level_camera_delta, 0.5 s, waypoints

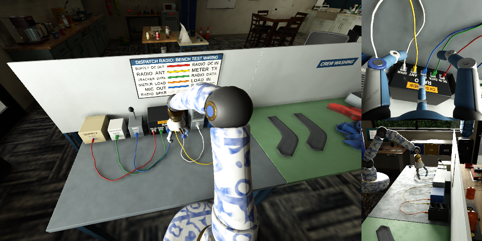R -24 599 548, -1 98 18, -100 -3 8, 72, tips 0 -43 147, 38 22 146, -39 22 146. Base. Head -10 42. Camera 721, 0 67 74, 100 0 0

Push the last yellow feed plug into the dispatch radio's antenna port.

R511445436479536504501t500499500i500500500m500500500 B500500500
